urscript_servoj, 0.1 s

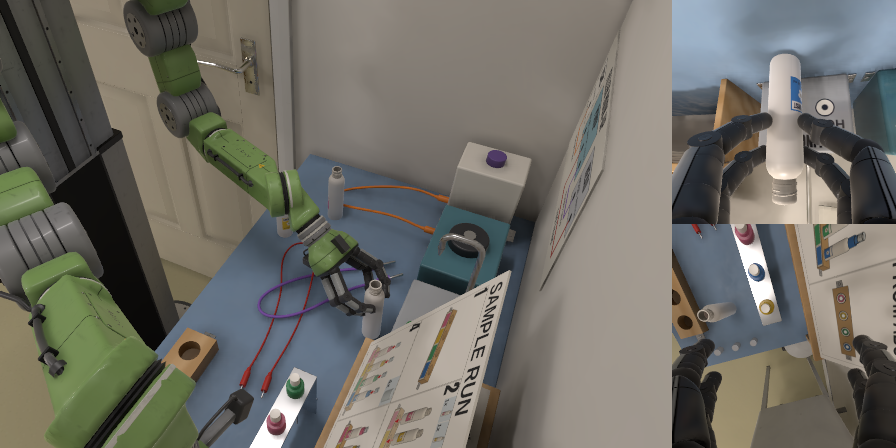R joints 27 14 61 43 117 156 100, 539 -417 276, 5 3 -100, 97 -22 4, 126, tips 18 -74 147, 18 74 147, -18 74 147, -18 -74 147. L joints -22 -17 18 92 1 -43 -66, 558 35 98, 80 -20 -56, 25 97 0, 22, tips 19 20 146, 18 -19 146, -18 -20 146, -18 22 146. Torso joints 806. Base. Camera 710 -512 867, -27 65 -71, 91 41 3
servoj([0.4724, 0.2372, 1.0674, 0.7475, 2.0337, 2.7193, 1.7493]) # right
rq_move(0) # right
set_thumb([0.018, -0.074, 0.147]) # right
set_index([0.018, 0.074, 0.147]) # right
set_middle([-0.018, 0.074, 0.147]) # right
set_ring([-0.018, -0.074, 0.147]) # right
servoj([-0.3825, -0.2938, 0.3055, 1.5975, 0.0090, -0.7469, -1.1524]) # left
rq_move(210) # left
set_thumb([0.019, 0.020, 0.146]) # left
set_index([0.018, -0.019, 0.146]) # left
set_middle([-0.018, -0.020, 0.146]) # left
set_ring([-0.018, 0.022, 0.146]) # left
set_torso([0.806])
set_base([0.000, 0.000, 0.0000])

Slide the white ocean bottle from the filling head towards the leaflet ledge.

servoj([-0.4820, -0.2642, 0.3098, 1.5784, -0.1007, -0.7917, -0.9904]) # left
rq_move(240) # left
set_thumb([0.019, 0.008, 0.142]) # left
set_index([0.018, -0.002, 0.140]) # left
set_middle([-0.018, -0.001, 0.140]) # left
set_ring([-0.018, 0.003, 0.140]) # left
set_base([0.000, 0.000, -0.0002])
